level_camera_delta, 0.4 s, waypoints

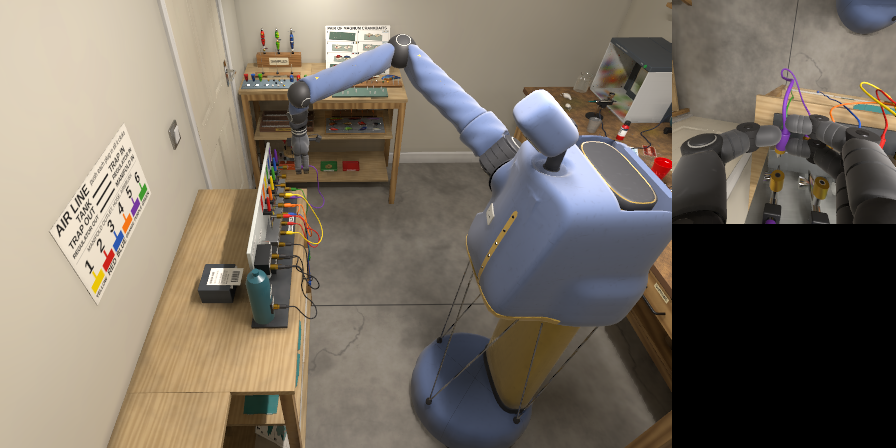R -141 1047 1446, 1 100 7, 9 7 -99, 3, tips 0 -15 157, 15 10 160, -15 12 160. Base. Camera 2076, 0 69 73, 100 0 0

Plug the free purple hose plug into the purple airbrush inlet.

R478500498500490501497t500516490i500485491m500485491 B500500499
